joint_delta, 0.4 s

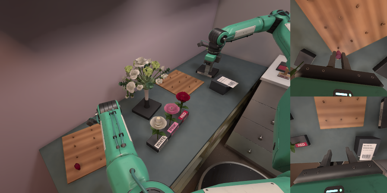R joints 123 61 -117 120 -76 84 -120, 483 -302 196, 1 0 -100, -10 -100 0, 47. L joints 98 43 -108 81 98 -78 57, 683 311 80, 0 -1 -100, 36 -93 1, 18. Torso joints 509. Base. Camera 349 553 687, 44 -62 -65, -83 -56 -3

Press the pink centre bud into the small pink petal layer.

R500500500500500500500500 L572502523543535428479496 B500500500
